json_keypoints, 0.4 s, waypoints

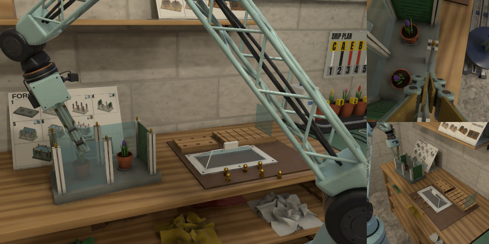R 786 36 170, -20 -29 -94, -83 56 0, 2. Camera 74 658 550, 47 -83 -32, -87 -49 1
{"arm": {"points": [809.6, 70.5, 282.3, 795.1, 29.8, 169.8, 777.0, 42.2, 169.8]}}

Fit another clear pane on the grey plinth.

{"arm": {"points": [809.6, 70.4, 281.4, 802.6, 24.7, 168.8, 769.5, 47.2, 168.9]}}
